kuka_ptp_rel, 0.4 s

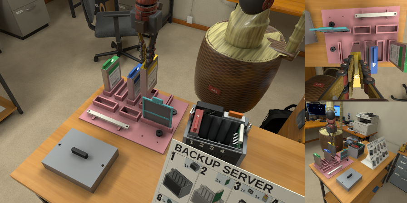R joints 22 0 31 103 1 47 -37, 480 -178 246, 0 1 -100, 25 -97 -1, 9. Torso joints 251. Camera 991 269 737, -54 -43 -72, -64 77 2

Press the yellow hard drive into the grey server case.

PTP_REL {A1 -4.81, A2 -3.70, A3 -4.52, A4 -1.17, A5 -0.11, A6 9.45, A7 4.48}
GRIP(0.0)
